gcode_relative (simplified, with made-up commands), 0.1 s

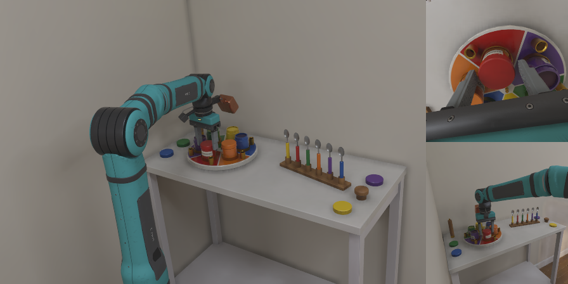R 569 -216 937, 0 0 -100, 72 69 0, 67. Base. Camera -1040 -204 1690, 91 -2 -42, -7 -99 -11

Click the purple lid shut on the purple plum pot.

G91 G1 X0.0 Y0.2 Z5.5
